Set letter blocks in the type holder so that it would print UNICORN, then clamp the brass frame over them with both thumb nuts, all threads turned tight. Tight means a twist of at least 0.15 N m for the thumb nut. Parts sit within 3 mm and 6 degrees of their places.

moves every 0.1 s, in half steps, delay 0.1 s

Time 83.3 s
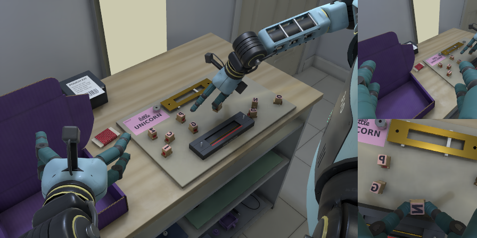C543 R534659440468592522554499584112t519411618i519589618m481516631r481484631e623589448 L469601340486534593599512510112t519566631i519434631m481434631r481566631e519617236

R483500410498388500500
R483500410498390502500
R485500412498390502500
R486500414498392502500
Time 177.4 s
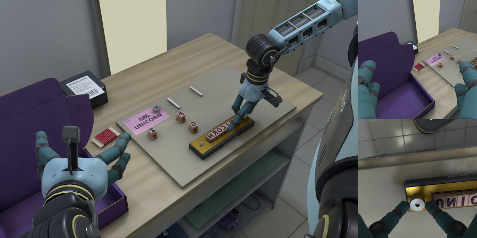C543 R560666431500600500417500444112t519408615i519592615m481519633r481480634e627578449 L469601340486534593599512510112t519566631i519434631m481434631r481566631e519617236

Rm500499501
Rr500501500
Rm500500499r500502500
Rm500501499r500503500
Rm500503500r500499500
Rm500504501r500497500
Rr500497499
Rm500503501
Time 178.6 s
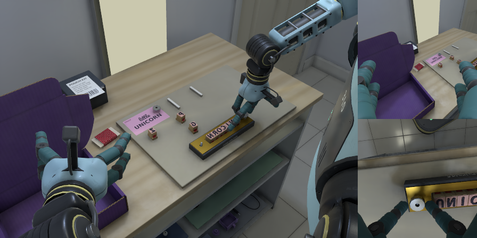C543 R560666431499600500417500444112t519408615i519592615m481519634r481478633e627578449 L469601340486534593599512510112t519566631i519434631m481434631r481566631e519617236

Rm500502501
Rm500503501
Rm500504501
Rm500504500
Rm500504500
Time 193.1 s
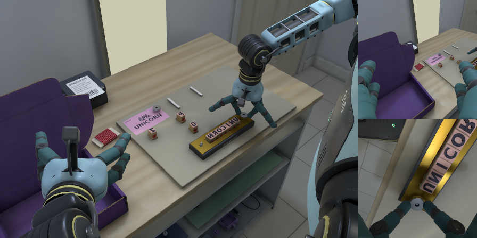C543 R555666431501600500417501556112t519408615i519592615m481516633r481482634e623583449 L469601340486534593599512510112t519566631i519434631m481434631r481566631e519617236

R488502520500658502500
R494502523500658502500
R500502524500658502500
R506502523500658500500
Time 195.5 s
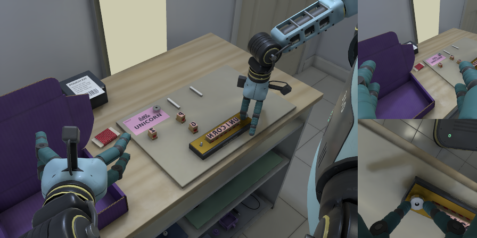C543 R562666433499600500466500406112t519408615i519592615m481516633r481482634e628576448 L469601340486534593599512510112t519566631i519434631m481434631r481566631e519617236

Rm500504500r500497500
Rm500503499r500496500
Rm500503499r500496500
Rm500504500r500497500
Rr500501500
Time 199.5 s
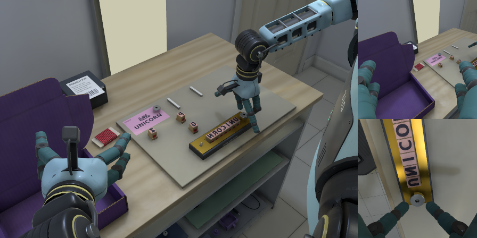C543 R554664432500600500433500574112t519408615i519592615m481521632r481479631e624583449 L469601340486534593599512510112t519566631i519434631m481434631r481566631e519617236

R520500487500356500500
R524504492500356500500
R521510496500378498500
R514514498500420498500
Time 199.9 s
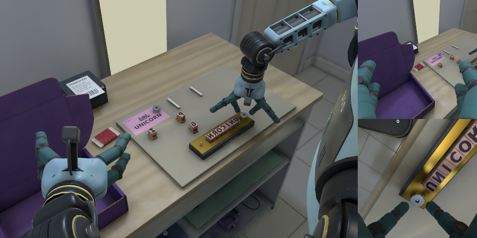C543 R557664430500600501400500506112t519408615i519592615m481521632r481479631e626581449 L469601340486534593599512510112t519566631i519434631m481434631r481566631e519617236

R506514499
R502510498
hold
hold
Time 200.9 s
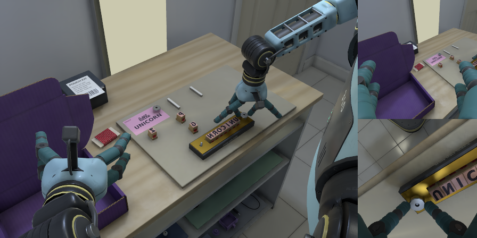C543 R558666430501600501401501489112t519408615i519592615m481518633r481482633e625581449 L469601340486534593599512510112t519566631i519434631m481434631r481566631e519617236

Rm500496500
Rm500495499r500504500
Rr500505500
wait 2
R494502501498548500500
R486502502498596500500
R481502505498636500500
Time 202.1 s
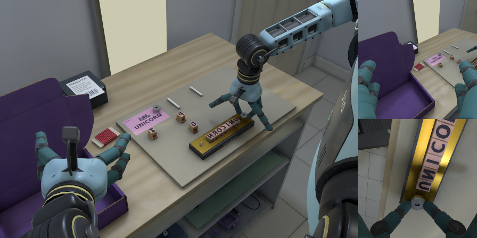C543 R554666431502600500423502564112t519408615i519592615m481517633r481483634e623585449 L469601340486534593599512510112t519566631i519434631m481434631r481566631e519617236

R494502523500658500500e498496502
R500504524500658500500e502488502
R504504525500658500500e506488501
R510502524500658500500
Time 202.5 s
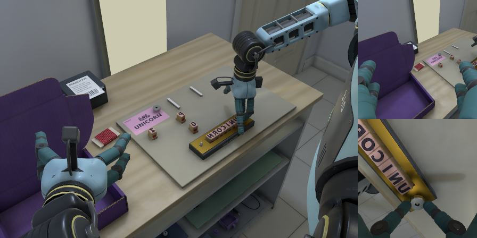C543 R553666435501600498499502600112t519408615i519592615m481517633r481483634e623585449 L469601340486534593599512510112t519566631i519434631m481434631r481566631e519617236

R515502521500658500500
R519502518500658500500
R522502514500658500500
R525502508500658500500
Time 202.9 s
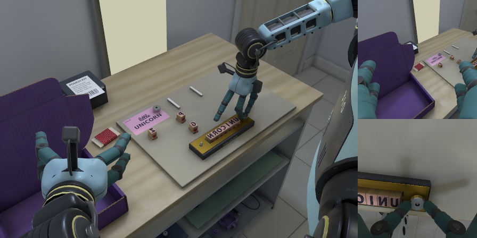C543 R555666438500600498575502566112t519408615i519592615m481517633r481483634e625582449 L469601340486534593599512510112t519566631i519434631m481434631r481566631e519617236

R526502502500658498500
R527504497500658498500
R526502492500658498500
R522502488500658498500
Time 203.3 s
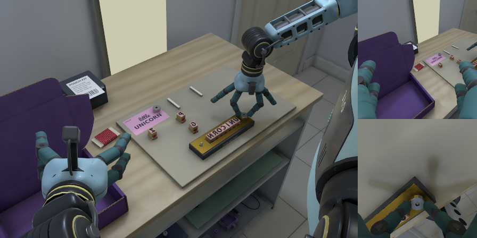C543 R559666439498600499597501476112t519408615i519592615m481517633r481483634e628577448 L469601340486534593599512510112t519566631i519434631m481434631r481566631e519617236

R521502483500658498500
R516502478498658498500
R512502478498658500500
R506502475498658500500
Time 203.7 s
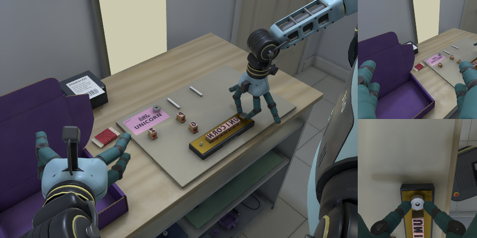C543 R561666437498600500554501416112t519408615i519592615m481517633r481483634e629575448 L469601340486534593599512510112t519566631i519434631m481434631r481566631e519617236

R502502476500650498500
R499502482500610498500
R500502488500564500500
hold
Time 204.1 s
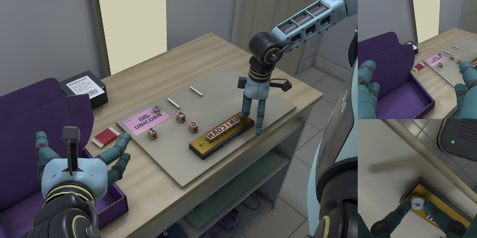C543 R562666434499600501477501403112t519408615i519592615m481517633r481483634e628575448 L469601340486534593599512510112t519566631i519434631m481434631r481566631e519617236

hold
hold
hold
hold
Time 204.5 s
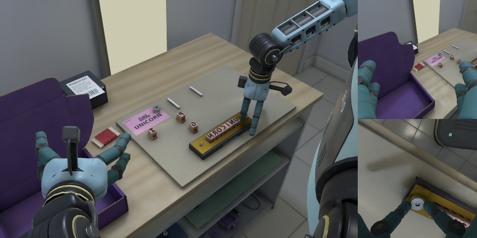C543 R562666433499600501466500406112t519408615i519592615m481517633r481483634e628575448 L469601340486534593599512510112t519566631i519434631m481434631r481566631e519617236

Rm500505500r500497500
Rm500504500r500496500
Rr500495500
Rm500502500
R500500500r500499500
Rm500500499r500500499
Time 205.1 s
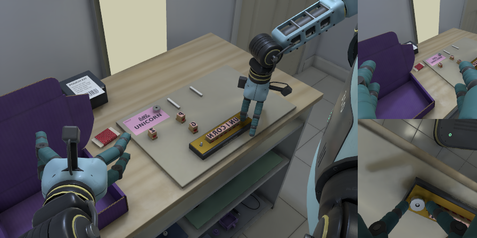C543 R562667433499600501466500406112t519408615i519592615m481521633r481478634e628576448 L469601340486534593599512510112t519566631i519434631m481434631r481566631e519617236

Rm500501499r500499499
Rr500498499
Rm500500499
Rr500499499
Rr500500499
Rr500501499
Rr500502499
Rr500502499
R502494498
R502486498498500500500
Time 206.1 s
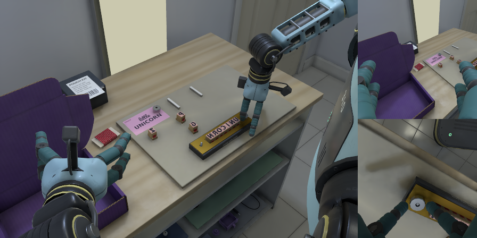C543 R562667433499600501466500406112t519408615i519592615m481521631r481479632e628576448 L469601340486534593599512510112t519566631i519434631m481434631r481566631e519617236

R502482502498476500500
R502482511498434500500
R501488516500394500500
R501492520500370500500
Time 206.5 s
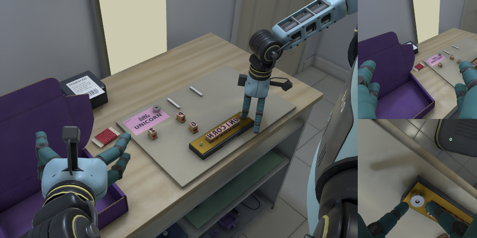C543 R562664434499600500484499401112t519408615i519592615m481521631r481479631e629574448 L469601340486534593599512510112t519566631i519434631m481434631r481566631e519617236

R496496522500360500500
R493498519500358500500
R489500516500356500500
R485500514502356500500
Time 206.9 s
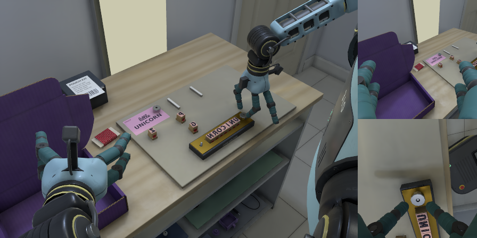C543 R561664438500600499564499423112t519408615i519592615m481521631r481479631e629574448 L469601340486534593599512510112t519566631i519434631m481434631r481566631e519617236

R482498511502356500500
R481498507502356502500
R479498502500356502500
R480500499500356500500
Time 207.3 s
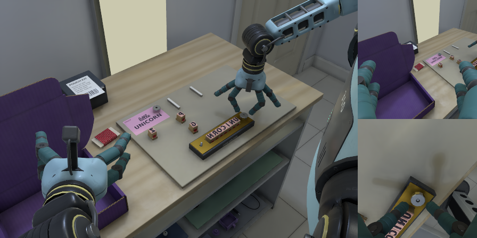C543 R558664439500600499598500482112t519408615i519592615m481521631r481479631e627577449 L469601340486534593599512510112t519566631i519434631m481434631r481566631e519617236

R479500494500356500500
R482500489502356502500
R482500485500356502500
R487504482500356502500
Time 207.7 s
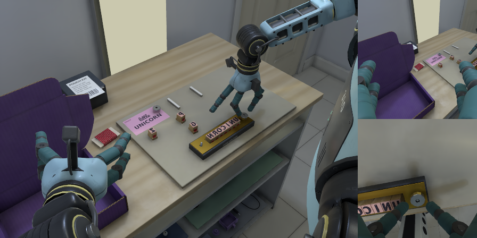C543 R555664439501600499582500557112t519408615i519592615m481521631r481479631e625581449 L469601340486534593599512510112t519566631i519434631m481434631r481566631e519617236

R489508482500380502500
R494514489500422502500
R497516493
R500512498500486500500
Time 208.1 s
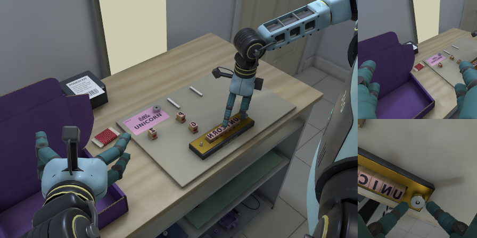C543 R553665436500600499534500594112t519408615i519592615m481521631r481479631e624584449 L469601340486534593599512510112t519566631i519434631m481434631r481566631e519617236

hold
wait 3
Rm500497501r500503501
hold
Rm500497501r500503501
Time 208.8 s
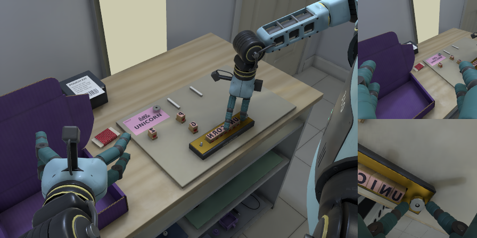C543 R553667436501600499531500595112t519408615i519592615m481520632r481480632e623585449 L469601340486534593599512510112t519566631i519434631m481434631r481566631e519617236

Rm500496500r500504500
Rm500496500r500504500
Rm500496500
Rm500496500r500504500
Rm500495500
Rr500504500
R502500498m500495499
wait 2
R505502505500544500500
R508502512500588500500
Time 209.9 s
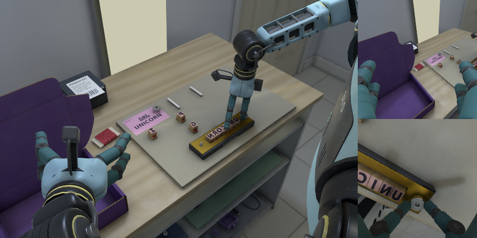C543 R553666436501600499531500595112t519408615i519592615m481517634r481482634e623585449 L469601340486534593599512510112t519566631i519434631m481434631r481566631e519617236

R514502515500624502500
R518502515500638502500
R522502512500644502500
R523502508500644500500
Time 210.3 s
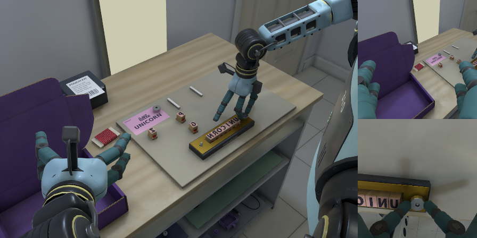C543 R554666439500600499575501566112t519408615i519592615m481517634r481482634e625583449 L469601340486534593599512510112t519566631i519434631m481434631r481566631e519617236

R524502502500644500500
R525502498500644500500
R525502494500646500500
R524502490498646500500
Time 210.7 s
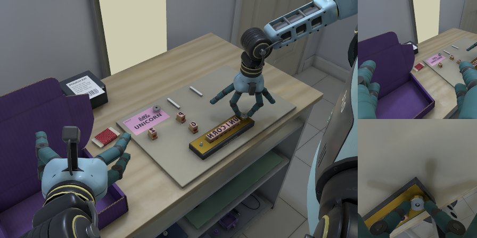C543 R558666440499600500600501493112t519408615i519592615m481517634r481482634e627579449 L469601340486534593599512510112t519566631i519434631m481434631r481566631e519617236

R521502485498646500500
R518502481498644500500
R514502478500644500500
R510502477500638500500
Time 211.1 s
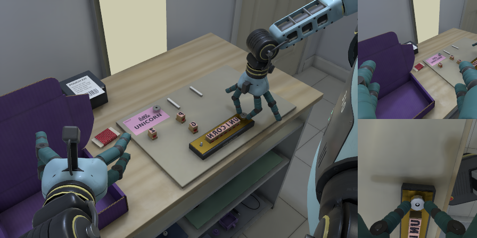C543 R561666438498600500557501418112t519408615i519592615m481517634r481482634e629574448 L469601340486534593599512510112t519566631i519434631m481434631r481566631e519617236

R507502483500602500500
hold
hold
hold
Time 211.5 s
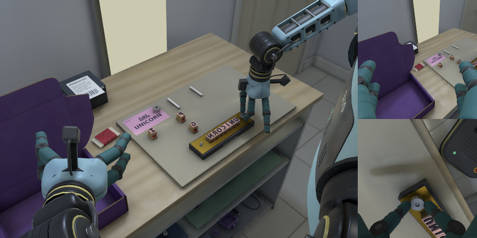C543 R562666435499600501508501400112t519408615i519592615m481517634r481482634e629574448 L469601340486534593599512510112t519566631i519434631m481434631r481566631e519617236

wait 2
Rm500503500r500497500
Rm500504500r500496500
Rm500505500r500495500
Rr500497500
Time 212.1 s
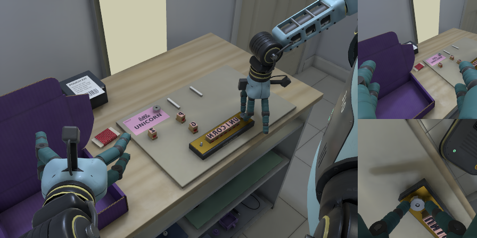C543 R562667435499600501507501400112t519408615i519592615m481519634r481480634e629574448 L469601340486534593599512510112t519566631i519434631m481434631r481566631e519617236

Rm500500501r500501500
Rm500499499r500501499
Rm500500499r500500499
Rm500502499r500498499
Rm500502499r500498499
Rm500501499r500499499
Rm500499499r500501499
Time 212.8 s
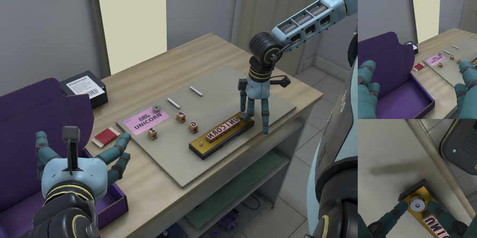C543 R562667435499600501507501400112t519408615i519592615m481523632r481478632e629574448 L469601340486534593599512510112t519566631i519434631m481434631r481566631e519617236

Rm500499499
Rm500499499r500501499
Rm500499499
R500494498
R500488498
R487480502
R466474506500498500500
R436478515500496500500
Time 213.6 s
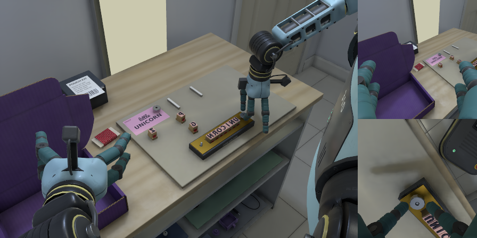C543 R562665435499600501507501400112t519408615i519592615m481521631r481479631e629574448 L469601340486534593599512510112t519566631i519434631m481434631r481566631e519617236

R405486522500494500500e446592507
R379494528500492500500e420610504
R365496531500490500500e396610500
R357496530500490500500
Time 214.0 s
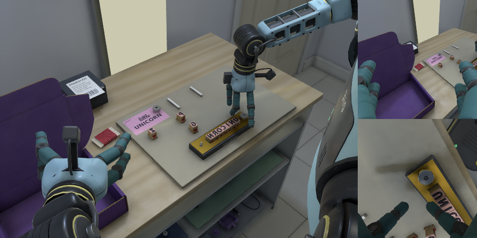C543 R547663439499600500510500400112t519408615i519592615m481521631r481479631e618590449 L469601340486534593599512510112t519566631i519434631m481434631r481566631e519616236

R355498530500490500500
R355498530502490500500
R356498532502490500500
R356498532502490500500
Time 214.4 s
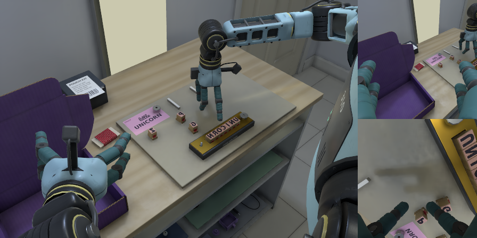C543 R526663444500600499515499401112t519408615i519592615m481521631r481479631e603601447 L469601340486534593599512510112t519566631i519434631m481434631r481566631e519617236

R358498532502490500500
R376502527502492500500
R399510523504492503500
R430516516
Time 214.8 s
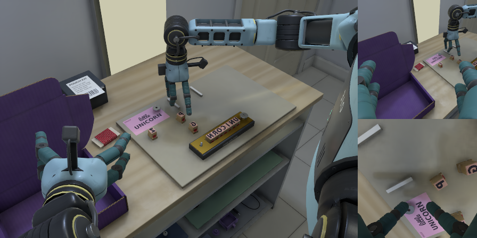C543 R504663449501600498520498402112t519408615i519592615m481521631r481479631e580604441 L469601340486534593599512510112t519566631i519434631m481434631r481566631e519617236

R462520510
R485516505
hold
hold
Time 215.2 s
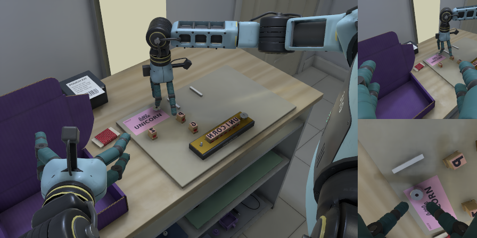C543 R495665451500600499522499403112t519408615i519592615m481521631r481479631e570603437 L469601340486534593599512510112t519566631i519434631m481434631r481566631e520617236

hold
R500500500500500500500
hold
hold
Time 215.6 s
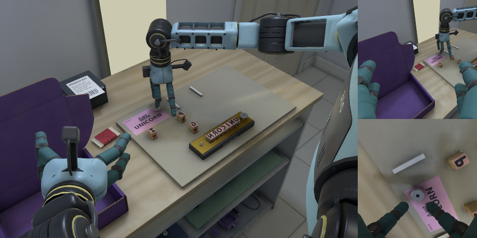C543 R495666451500600500522500403112t519408615i519592615m481521631r481479631e570603437 L469601340486534593599512510112t519566631i519434631m481434631r481566631e519617236

hold
Rm500504500r500496500
hold
Rm500504500
hold
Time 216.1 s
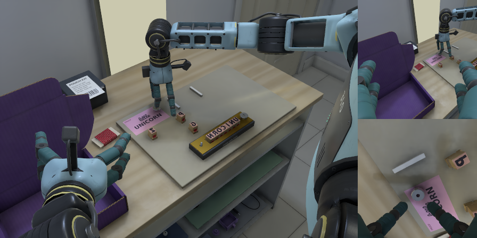C543 R494666451500600500522500403112t519408615i519592615m481523631r481476631e570603437 L469601340486534593599512510112t519566631i519434631m481434631r481566631e519617236

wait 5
R504508499
R506518499
R506532499
R506538499
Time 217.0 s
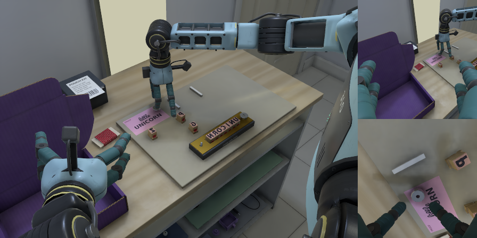C543 R495668451500600500522500403112t519408615i519592615m481525631r481475631e570604436 L469601340486534593599512510112t519566631i519434631m481434631r481566631e519617236

R504536499
R504528499
R504518501
hold
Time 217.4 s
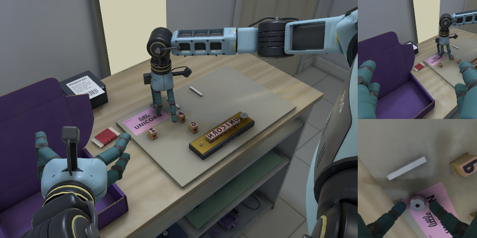C543 R495673451500600500522500403112t519408615i519592615m481525631r481475631e569605435 L469601340486534593599512510112t519566631i519434631m481434631r481566631e519617236

hold
hold
hold
Rm500494502r500506502
Rm500488498r500512498
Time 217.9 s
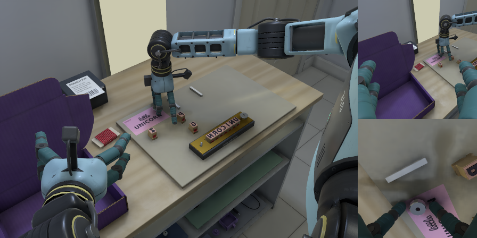C543 R495674451500600500522500403112t519408615i519592615m481525631r481475631e569606435 L469601340486534593599512510112t519566631i519434631m481434631r481566631e519617236

Rm500487497r500513497
Rm500486496r500514496
Rm500486495r500514495
hold
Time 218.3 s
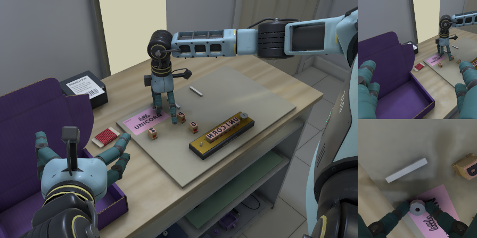C543 R495674451500600500522500403112t519408615i519592615m481518631r481482631e569606435 L469601340486534593599512510112t519566631i519434631m481434631r481566631e519617236

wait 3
R502488498
R503476496500498500500
R508456491500490500500
R518442481500478500500
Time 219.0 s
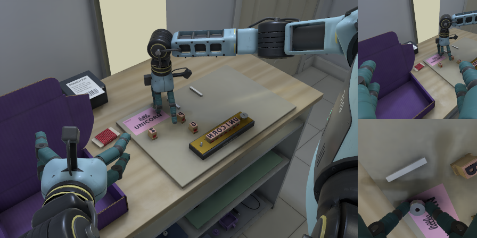C543 R495673451500600500523500403112t519408615i519592615m481518631r481482631e570606435 L469601340486534593599512510112t519566631i519434631m481434631r481566631e519617236

R535440459500456500500
R554450436500434500500
R569468417500414500500
R575484405500402498500
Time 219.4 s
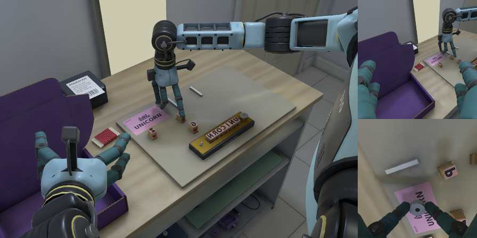C543 R499664446500600500541500409112t519408615i519592615m481518631r481482631e576604440 L469601340486534593599512510112t519566631i519434631m481434631r481566631e520617236

R579494398498396498500
R577498396498392498500
R577500394498392498500
R573502393498394498500
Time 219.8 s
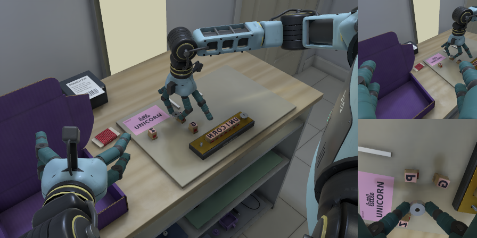C543 R511662431499600501582501443112t519408615i519592615m481518631r481482631e586604444 L469601340486534593599512510112t519566631i519434631m481434631r481566631e519617236

R565504404498408498500
R555506418498424498500
R536508443498448498500
R522512467498470498500
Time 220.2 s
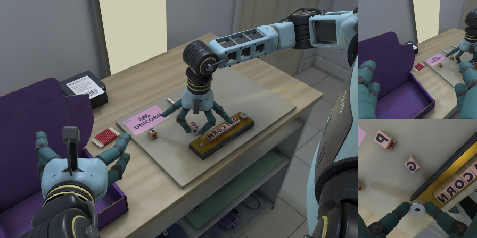C543 R521663416499600501600501492112t519408615i519592615m481518631r481482631e591603445 L469601340486534593599512510112t519566631i519434631m481434631r481566631e519617236

hold
hold
hold
hold
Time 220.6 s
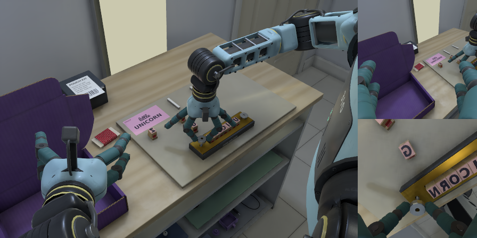C543 R523664411500600500600500505112t519408615i519592615m481518631r481482631e592604445 L469601340486534593599512510112t519566631i519434631m481434631r481566631e519617236

hold
R502500500
R502500502
R504502503
R502504500
R502506500
R502508500
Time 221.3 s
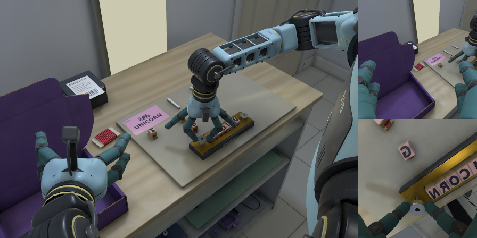C543 R524665412500600500600500505112t519408615i519592615m481518631r481482631e592604445 L469601340486534593599512510112t519566631i519434631m481434631r481566631e519617236

R502508500
R502510498
R502508498
R502508498
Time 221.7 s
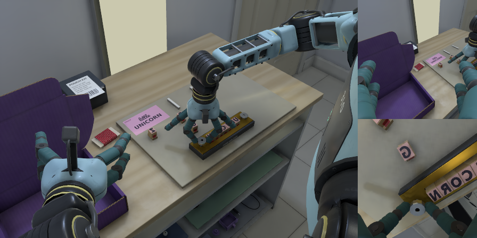C543 R524666412500600500600500505112t519408615i519592615m481518631r481482631e592604445 L469601340486534593599512510112t519566631i519434631m481434631r481566631e519617236

R502508500
R502508500
hold
hold
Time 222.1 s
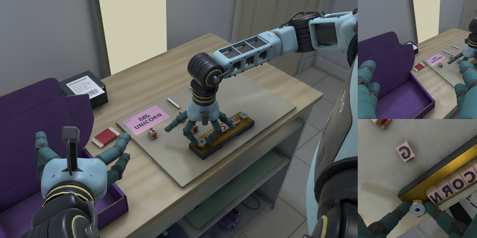C543 R524668412500600500600500505112t519408615i519592615m481518631r481482631e592605444 L469601340486534593599512510112t519566631i519434631m481434631r481566631e519617236

hold
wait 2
R511502498500548500500
R519502495500598500500
R526502490500640500500
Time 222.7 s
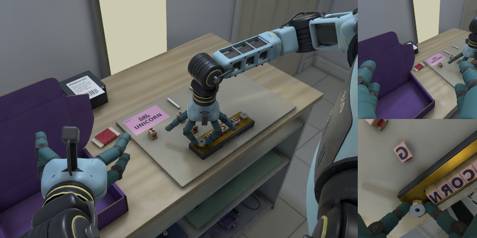C543 R525668412500600500599500486112t519408615i519592615m481518631r481482631e593606444 L469601340486534593599512510112t519566631i519434631m481434631r481566631e519617236

R527502484500656500500
R524502480500660500500
R521500475500662500500
R515500472500662500500
